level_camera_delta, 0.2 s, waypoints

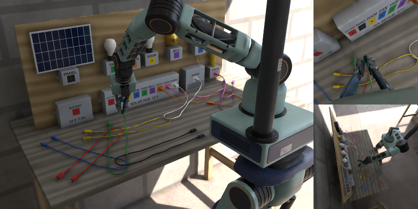R -167 605 1254, -13 91 40, 95 1 30, 11. Base. Camera 684, -1 43 90, 100 3 0

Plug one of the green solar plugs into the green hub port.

R513455512500502500489 B500500500
